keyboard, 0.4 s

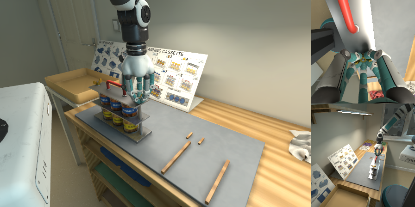R -56 246 483, 0 100 0, 96 0 -27, 9, tips 0 -18 145, 17 -7 146, 7 9 146, -4 8 147, -11 -1 146. Base. Camera 1252, 0 48 88, 100 1 0

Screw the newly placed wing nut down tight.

> a2 s1 e22 index 1 1 1
